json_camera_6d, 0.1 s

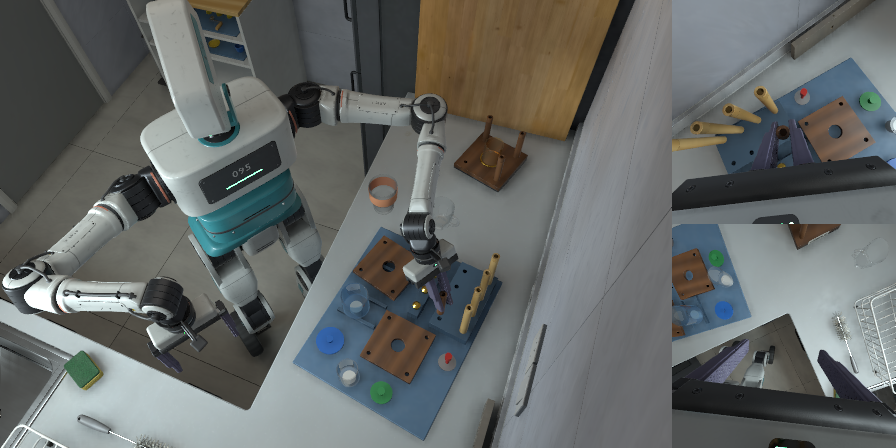R -284 270 1174, 10 54 84, -83 51 -23, 128. L 275 201 1377, 34 75 56, -80 54 -25, 19. Base. Camera 2198, -10 -54 -84
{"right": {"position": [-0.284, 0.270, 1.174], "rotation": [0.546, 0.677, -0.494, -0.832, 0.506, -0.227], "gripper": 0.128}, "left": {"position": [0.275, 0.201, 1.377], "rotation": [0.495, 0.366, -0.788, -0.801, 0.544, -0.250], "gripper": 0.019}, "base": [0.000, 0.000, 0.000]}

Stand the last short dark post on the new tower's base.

{"right": {"position": [-0.284, 0.270, 1.174], "rotation": [0.546, 0.677, -0.494, -0.832, 0.506, -0.227], "gripper": 0.128}, "left": {"position": [0.275, 0.198, 1.372], "rotation": [0.495, 0.366, -0.788, -0.801, 0.544, -0.250], "gripper": 0.000}, "base": [0.000, 0.000, 0.000]}
